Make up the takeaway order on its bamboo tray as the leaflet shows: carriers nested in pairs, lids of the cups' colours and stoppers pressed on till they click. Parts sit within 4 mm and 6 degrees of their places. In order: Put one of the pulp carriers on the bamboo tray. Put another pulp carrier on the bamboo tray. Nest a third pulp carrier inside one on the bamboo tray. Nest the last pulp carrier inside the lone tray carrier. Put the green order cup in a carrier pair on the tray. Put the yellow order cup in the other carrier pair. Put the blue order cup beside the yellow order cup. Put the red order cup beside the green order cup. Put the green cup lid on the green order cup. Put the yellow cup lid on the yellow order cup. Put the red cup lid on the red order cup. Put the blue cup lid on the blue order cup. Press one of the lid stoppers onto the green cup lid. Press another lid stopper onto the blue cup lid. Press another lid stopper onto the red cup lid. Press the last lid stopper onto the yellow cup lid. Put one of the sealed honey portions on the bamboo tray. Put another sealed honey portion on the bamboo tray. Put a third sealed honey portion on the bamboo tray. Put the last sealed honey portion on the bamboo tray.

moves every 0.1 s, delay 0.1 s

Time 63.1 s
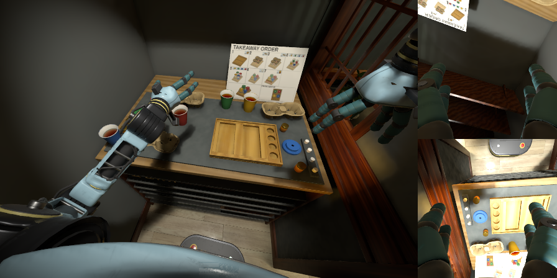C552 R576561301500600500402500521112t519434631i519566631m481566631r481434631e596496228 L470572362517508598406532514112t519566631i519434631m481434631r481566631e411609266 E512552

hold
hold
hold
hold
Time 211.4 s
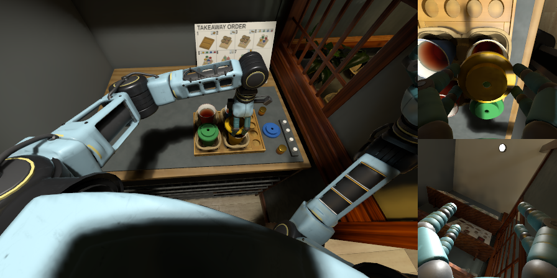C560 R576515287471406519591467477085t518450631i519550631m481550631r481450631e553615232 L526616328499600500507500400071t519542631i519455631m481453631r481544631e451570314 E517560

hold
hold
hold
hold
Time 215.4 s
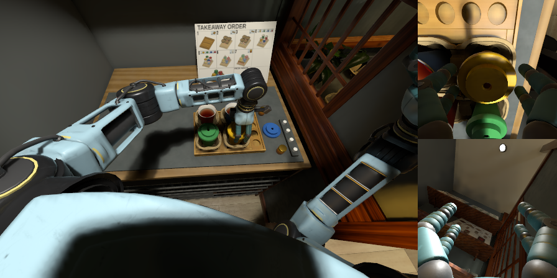C560 R576515287471406519591467477085t518450631i519550631m481550631r481450631e553615233 L529625329500600500507500400084t519550630i519450631m481449631r481550631e453573313 E517560

L499488499
L499477499
L500468499
L500468499
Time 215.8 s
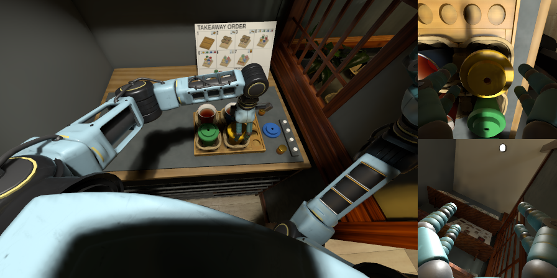C560 R576515287471406519591467477085t518450631i519550631m481550631r481450631e553615232 L528619329501600500507500400084t519550630i519450631m481450631r481550631e453571314 E517560

L500474499
L499484499
L499492499
hold
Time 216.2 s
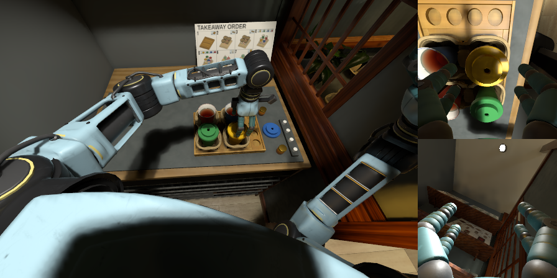C560 R576515287471406519591467477085t518450631i519550631m481550631r481450631e553615233 L529613329501600500507500400084t519550630i519450631m481450631r481550631e454569314 E517560

hold
hold
hold
B497504493
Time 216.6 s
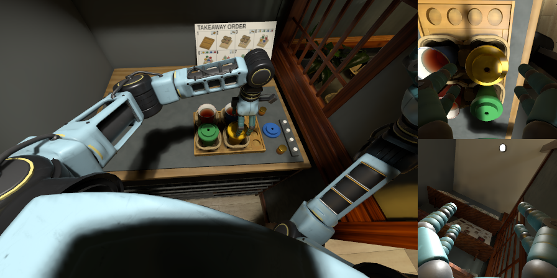C560 R576515287471406519591467477085t518450631i519550631m481550631r481450631e553615232 L528613329500600500507500400084t519550630i519450631m481450631r481550631e454569314 E517560

B491512479
B485522464
B479530452
B475536442
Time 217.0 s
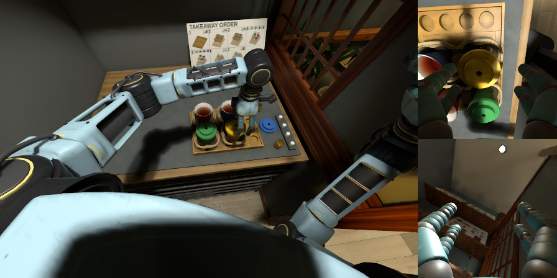C560 R576515287471406519592467477085t518450631i519550631m481550631r481450631e552615232 L528613328500600500507500400084t519550630i519450631m481450631r481550631e452569314 E517560

B473541434
B471544429
B470544427
B472543429
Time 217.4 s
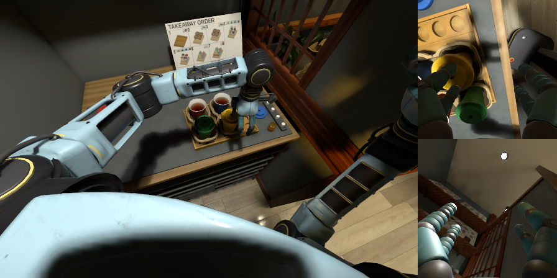C560 R576515288471406518591467477085t518450631i519550631m481550631r481450631e553615233 L528613329500600500507500400084t519550630i519450631m481450631r481550631e454569315 E517560

B474540435
B476535443
B480528454
B486520467
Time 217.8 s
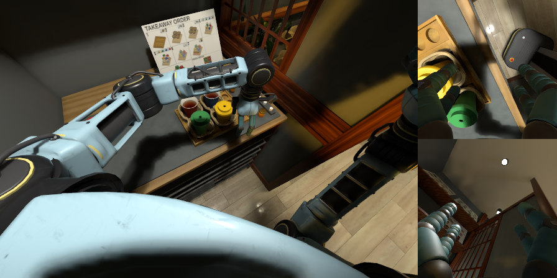C560 R577515288471406519591467477085t518450631i519550631m481550631r481450631e554615233 L529613329501600500507500400084t519550630i519450631m481450631r481550631e455569315 E517560

B492511482
hold
hold
hold
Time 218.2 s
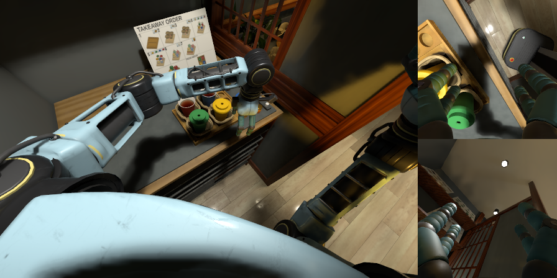C560 R577515288471406519591467477085t518450631i519550631m481550631r481450631e553615233 L529613329500600500507500400084t519550630i519450631m481450631r481550631e454569314 E517560

hold
hold
hold
hold
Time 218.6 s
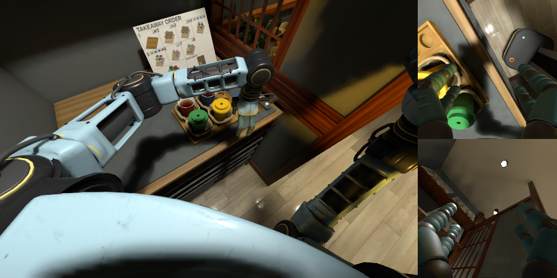C560 R576515287471406519591467477085t518450631i519550631m481550631r481450631e553615233 L529613329500600500507500400084t519550630i519450631m481450631r481550631e454569315 E517560

hold
hold
hold
hold
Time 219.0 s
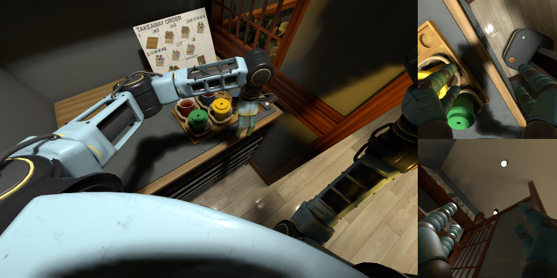C560 R576515287471406519591467477085t518450631i519550631m481550631r481450631e553615232 L528613329500600500507500400084t519550630i519450631m481450631r481550631e454569314 E517560

L495493499
L487488500
L469488503500501500500
L449492505500502500500t499501500i500499500m500499500r500501500
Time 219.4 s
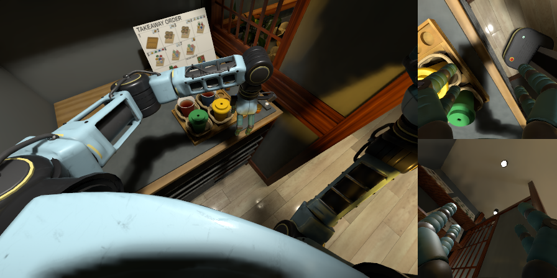C560 R576515287471406519591467477085t518450631i519550631m481550631r481450631e553615232 L525610329501600500507500400084t519550630i519450631m481450631r481550631e450568315 E517560

L431500507500503500500
L420506507500504500500
L415511507500504501500
L414512507499504501500e423496479
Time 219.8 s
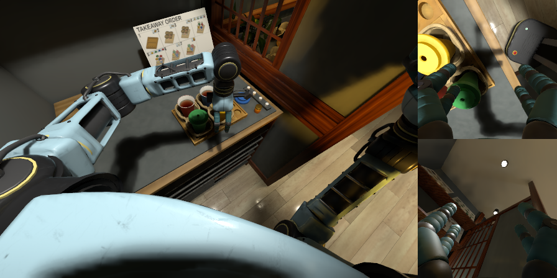C560 R576515287471406519591467477085t518450631i519550631m481550631r481450631e554615232 L503611331502600501503501400086t518551630i519449631m481449631r481551631e429570313 E517560

L414513508499504501500
L414512508499504501500
L413513507499504501500
L413512507500504501500
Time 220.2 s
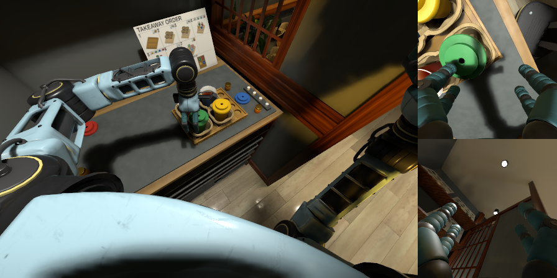C560 R576516288471406519591467477085t518450631i519550631m481550631r481450631e554615232 L476615334502600500499500400086t518551630i519449631m481449631r481551631e405567303 E517560

L413512507500504501500
L414512508500504502500
L414512507500504502500
L415511508500504501500
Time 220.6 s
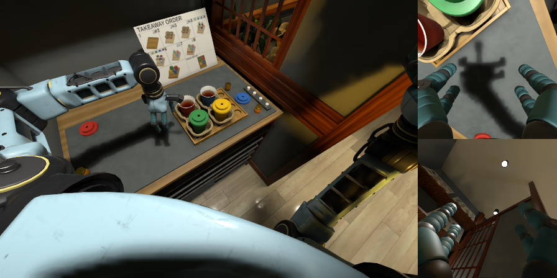C560 R576515288471406519591467477085t518450631i519550631m481550631r481450631e554615233 L448620337501600500494500400086t518551630i519449631m481449631r481551631e389560289 E517560

L415511507500503501500
L415511507500503501500
L414511507500504501500
L414511508500504501500
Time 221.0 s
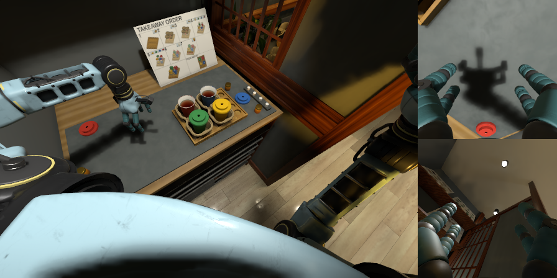C560 R576515288471406519591467477085t518450631i519550631m481550631r481450631e554615233 L421624339501600499490499400086t518551630i519449631m481449631r481551631e381551277 E517560

L415511508501504501500
L415511508501504501500
L415511507501504501500
L415512507501504501500
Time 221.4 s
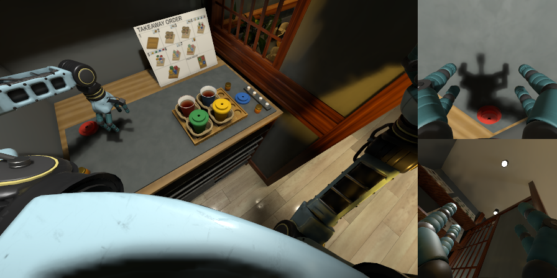C560 R577516288471406519591467477085t518450631i519550631m481550631r481450631e554615233 L394628342501600499486500401086t518551630i519449631m481449631r481551631e379547272 E517560

L414511507501503501500
L415512507501503501500
L419511507500503501500
L426511507500504501500
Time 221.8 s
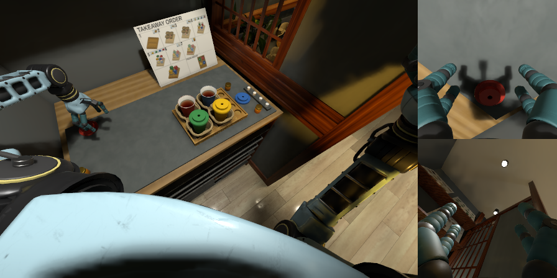C560 R577515288471406519591467477085t518450631i519550631m481550631r481450631e554615233 L367632345501600500482500402086t518551630i519449631m481449631r481551631e380550274 E517560

L442509504
L459506502
L477503501501501502500
L490501500
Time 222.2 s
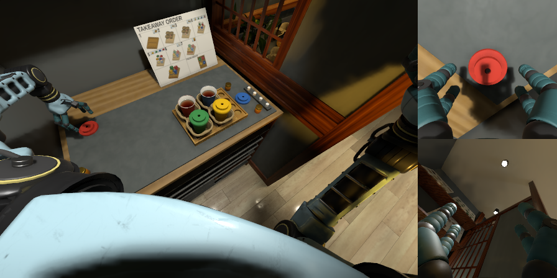C560 R577515288471406519591467477085t518450631i519550631m481550631r481450631e554615232 L351634346501600500479500402086t518551630i519449631m481449631r481551631e384557280 E517560

hold
hold
hold
hold
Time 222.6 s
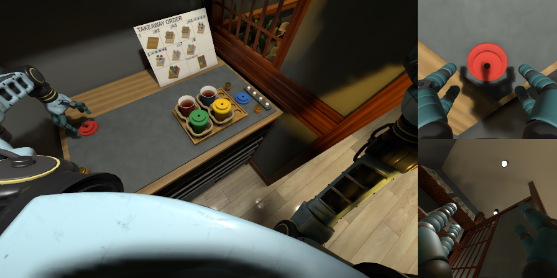C560 R577516288471406519591467477085t518450631i519550631m481550631r481450631e554615233 L350634346500600500479500402086t518551630i519449631m481449631r481551631e384557281 E517560

hold
hold
L503498498
hold
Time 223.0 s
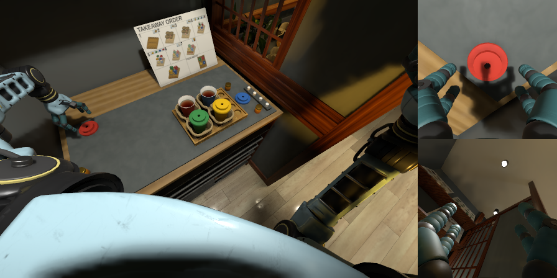C560 R577516288471406519591467477085t518450631i519550631m481550631r481450631e554615233 L350634346500600500479500402086t518551630i519449631m481449631r481551631e384557281 E517560

hold
hold
hold
L501509499
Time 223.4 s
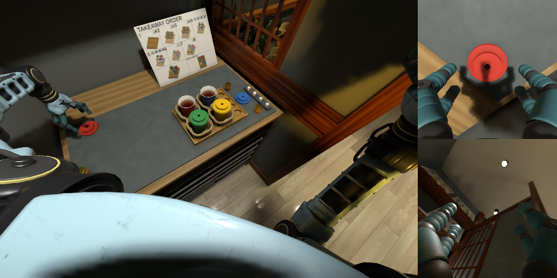C560 R577516288471406519591467477085t518450631i519550631m481550631r481450631e554615233 L350634346500600500479500402086t518551630i519449631m481449631r481551631e384557280 E517560

L500520499
L500533499
L500539498
L501535498500500500500
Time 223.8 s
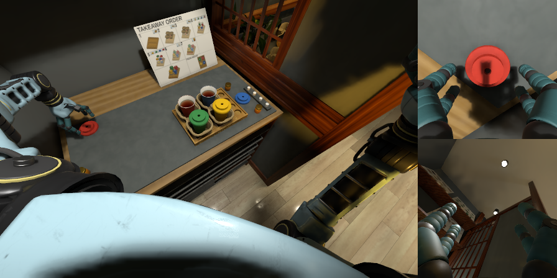C560 R577515288471406519591467477085t518450631i519550631m481550631r481450631e554615233 L350643346500600500479500402086t518551630i519449631m481449631r481551631e386562284 E517560

L501525498
L501514498
hold
hold
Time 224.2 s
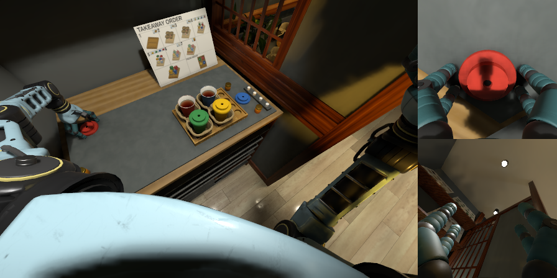C560 R577516288471406519591467477085t518450631i519550631m481550631r481450631e554615232 L350650346501600500479500402086t518551630i519449631m481449631r481551631e389566286 E517560

Lt500492500i500506500m500507500r500493500
Lt500486500i500513500m500513500r500487500
Lt500486500m500513500r500487500
Lt500500501i500513500m500501500r500493500
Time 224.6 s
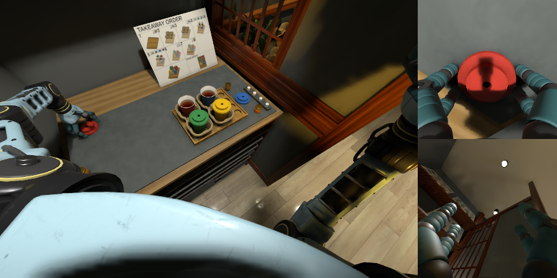C560 R577516288471406519591467477085t518450631i519550631m481550631r481450631e554615233 L350650346500600500479500402074t518544630i519454631m481453631r481545631e389566286 E517560

Lt500496501i500504501m500507501
Lt500492500i500510500m500513500r500489500
Lt500488499i500514500m500518500r500485500
Li500515500m500517500
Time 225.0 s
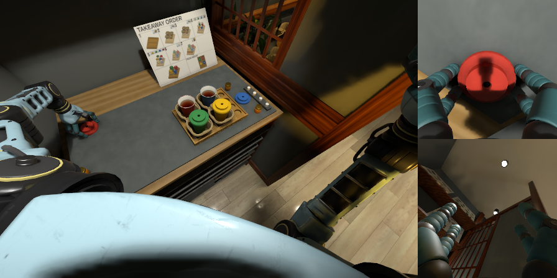C560 R577516288471406519591467477085t518450631i519550631m481550631r481450631e554615233 L350650346500600500479500402073t518543631i519454631m481454631r481544631e389566287 E517560

Lt500490500r500485500
Li500515500
hold
hold
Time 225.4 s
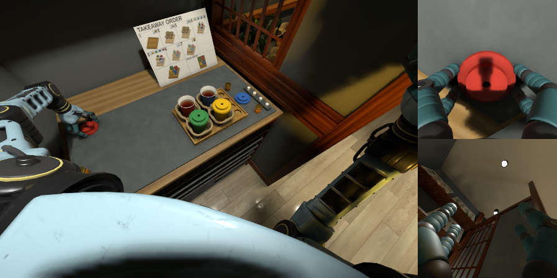C560 R577516288471406519591467477085t518450631i519550631m481550631r481450631e554615233 L350650346500600500479500402072t519543631i519454631m481454631r481544631e389566287 E517560

L504492500
L510485501
L528476504
L547471506
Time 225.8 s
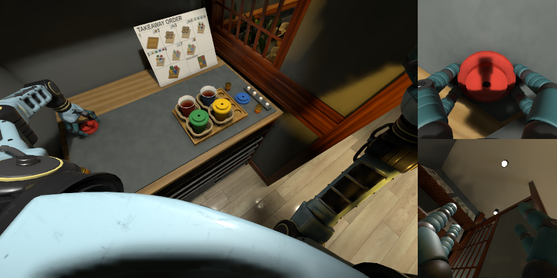C560 R577515288471406519591467477085t518450631i519550631m481550631r481450631e554615232 L353646347500600500479500402072t519543631i519455631m481454631r481544631e387563284 E517560

L565470509
L576472511
L582474512
L585476513
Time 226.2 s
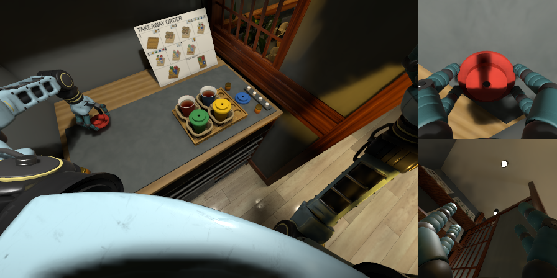C560 R577516288471406518591467477085t518450631i519550631m481550631r481450631e554615233 L374638351499600500479500402072t519543631i519455631m481454631r481544631e383556279 E517560

L586476513
L586476514
L585476514
L585476514e518513526
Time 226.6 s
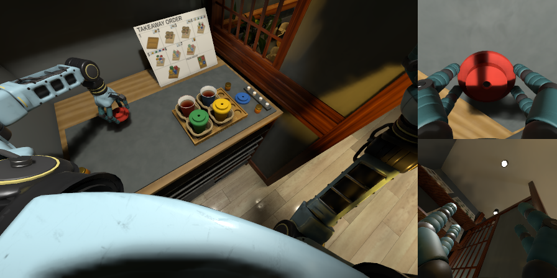C560 R577515288471406519591467477085t518450631i519550631m481550631r481450631e554615233 L401631356500600500479500402072t519543631i519455631m481454631r481544631e385558283 E517560

L585476513
L585476513500499500500
L585476513
L585476513
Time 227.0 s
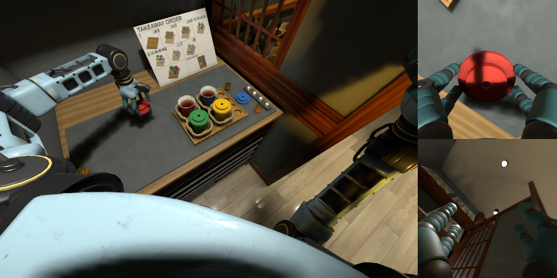C560 R577516288471406519591467477085t518450631i519550631m481550631r481450631e554615232 L428624360500600500480499402072t519543631i519455631m481454631r481544631e393563293 E517560

L585476513
L585476513
L582480513e554504536
L576486511
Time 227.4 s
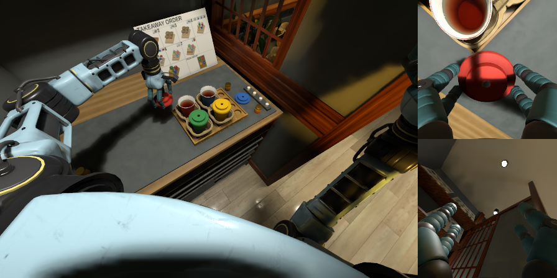C560 R576516288471406519591467477085t518450631i519550631m481550631r481450631e553615232 L454617365500600499480499402072t519543631i519455631m481454631r481544631e408566305 E517560

L558497508
L539505504
L520507501
L508505500
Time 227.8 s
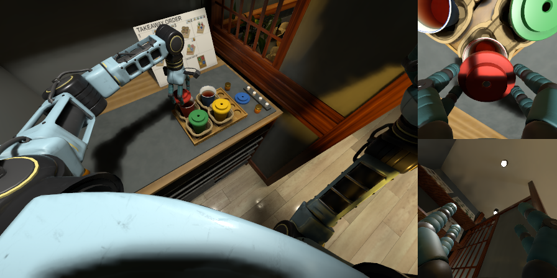C560 R576516287471406519591467477085t518450631i519550631m481550631r481450631e553615232 L469617368499600499480499402072t519543631i519455631m481454631r481544631e419567311 E517560

hold
hold
hold
hold
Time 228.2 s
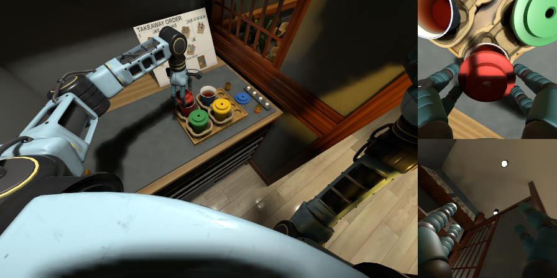C560 R576516287471406519591467477085t518450631i519550631m481550631r481450631e553615232 L470617368500600500480500402072t519543631i519455631m481454631r481544631e419567311 E517560

hold
hold
hold
L499499499
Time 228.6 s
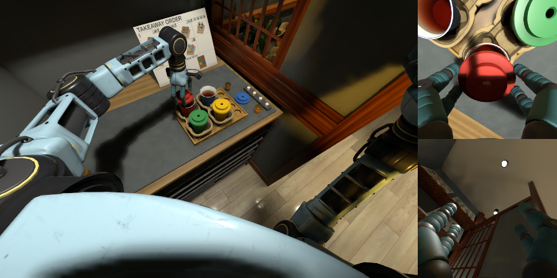C560 R576516287471406519591467477085t518450631i519550631m481550631r481450631e553615232 L470617368500600500480500402072t519543631i519455631m481454631r481544631e419567311 E517560

hold
hold
hold
L504506497t500489499i501517499m501519499r501483499
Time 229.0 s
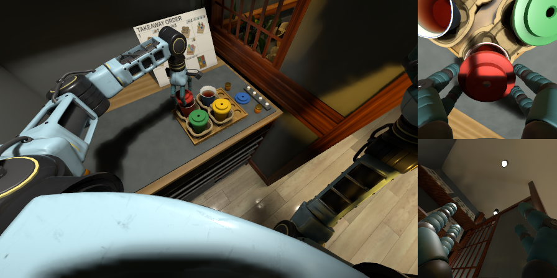C560 R576516287471406519591467477085t518450631i519550631m481550631r481450631e553615232 L470617368500600500480500402072t519543631i519455631m481454631r481544631e419567311 E517560

L508513497t500488499i501518499m501520499r501482499
L509517497i501518499m501521499r501482499
L507517497i501518499m501521499r501482499
L504515497i501519499m501521499r501482499
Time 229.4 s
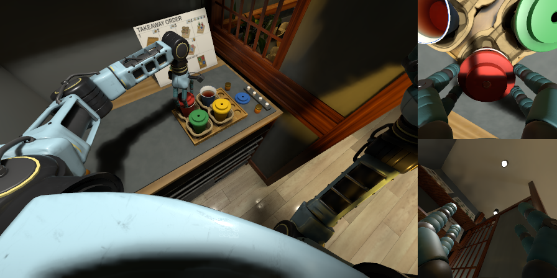C560 R576516287471406519591467477085t518450631i519550631m481550631r481450631e553615232 L472622368500600500480500402071t519542631i519455631m481454631r481544631e421569311 E517560

L501512498i501519499m501521499r501482499
L500510499i501519499m501521499r501482499
L500509499i501518499m501521499r501482499
L500509499t499488500i501518499m501520499r501482499
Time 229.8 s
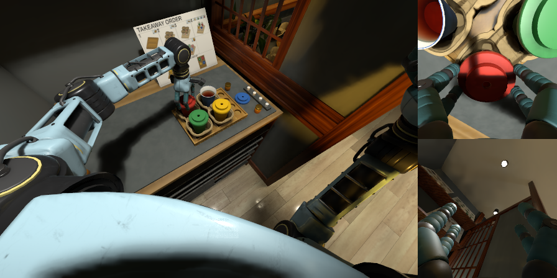C560 R576516287471406518591467477085t518450631i519550631m481550631r481450631e553615233 L472625368500600500480500402072t519543631i519455631m481454631r481544631e421570311 E517560

L500510499i501519499m501520499r501482499
Li501519499m501520499r501482499
Li501519499m501520499r501482499
hold
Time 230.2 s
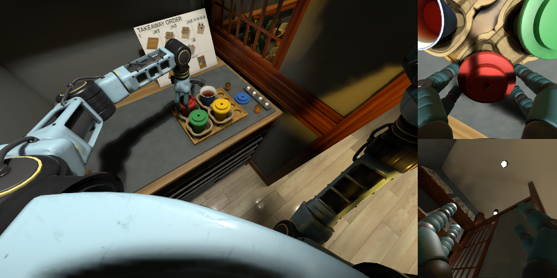C560 R576516288471406518591467476085t518450631i519550631m481550631r481450631e553615233 L472626368500600500480500402072t518543631i519455631m481454631r481544631e421571311 E517560

hold
L499504499
L499500499
L499499499
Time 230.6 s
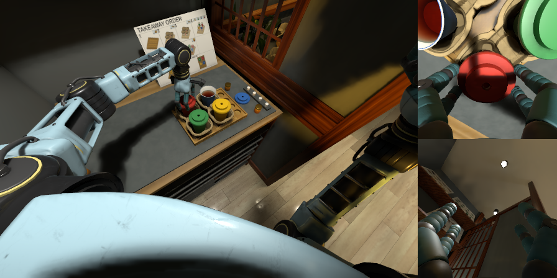C560 R577516288471406518591467477085t518450631i519550631m481550631r481450631e553615233 L472625368500600500480500402072t518543631i519455631m481454631r481544631e421571311 E517560

Lt500491500i500514500m500515500r500486500
Lt500497500i500505500m500505500r500495500
Lt500501500i500499500m500499500r500501500
Lt500503500i500497500m500497500r500503500
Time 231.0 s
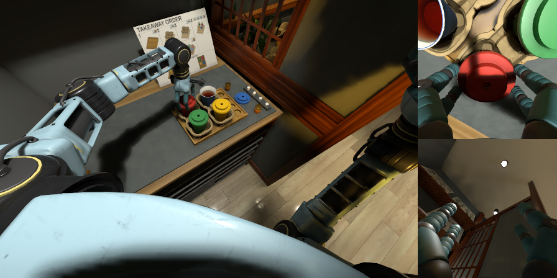C560 R576516288471406519591467477085t518450631i519550631m481550631r481450631e553615232 L472625368500600500480500402074t519544631i519453631m481453631r481545631e421571311 E517560

Lt500505500i500495500m500495500r500505500
Lt500506500i500495500m500495500r500505500
Li500497500m500497500r500503500
Lt500502500i500501500m500501500
